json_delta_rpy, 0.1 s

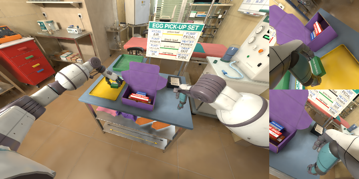R 619 -142 177, 0 0 -100, 100 0 0, 60, tips 22 18 153, 30 98 155, 6 98 155. L 763 376 75, 25 3 -97, -13 99 0, 65, tips 21 -15 153, 30 -100 155, 6 -101 155. Base. Head 16 44. Camera 191 23 636, 69 20 -70, 28 -96 0

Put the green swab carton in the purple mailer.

{"left": {"position": {"x": -14.6, "y": -11.8, "z": 11.6}, "rotation": {"roll": 0.0, "pitch": 0.1, "yaw": -0.9}, "grip": 0.42}}
